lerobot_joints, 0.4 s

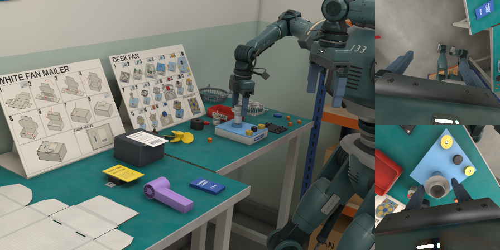R joints 52 99 -71 133 -99 74 31, 269 -385 97, -1 -1 -100, -10 100 -1, 64. L joints -18 125 43 122 -51 89 -130, 329 256 345, 0 0 -100, 0 -100 0, 110. Torso joints 398. Base. Camera 1019 1368 679, -29 -90 -33, -96 28 8
{"right_j1.pos": 52.4, "right_j2.pos": 98.9, "right_j3.pos": -71.0, "right_j4.pos": 133.4, "right_j5.pos": -98.7, "right_j6.pos": 73.9, "right_j7.pos": 31.2, "right_grip.pos": 58, "left_j1.pos": -18.3, "left_j2.pos": 124.9, "left_j3.pos": 43.4, "left_j4.pos": 121.5, "left_j5.pos": -51.4, "left_j6.pos": 88.7, "left_j7.pos": -130.2, "left_grip.pos": 100, "t1.pos": 397.7, "forward.pos": 0.0, "left.pos": 0.0, "turn_left.pos": 0.0}

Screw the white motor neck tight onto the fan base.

{"right_j1.pos": 51.5, "right_j2.pos": 99.0, "right_j3.pos": -70.2, "right_j4.pos": 133.3, "right_j5.pos": -98.4, "right_j6.pos": 73.7, "right_j7.pos": -23.1, "right_grip.pos": 58, "left_j1.pos": -18.4, "left_j2.pos": 124.9, "left_j3.pos": 43.3, "left_j4.pos": 121.6, "left_j5.pos": -51.5, "left_j6.pos": 88.6, "left_j7.pos": -130.1, "left_grip.pos": 100, "t1.pos": 398.1, "forward.pos": 0.0, "left.pos": 0.0, "turn_left.pos": 0.0}
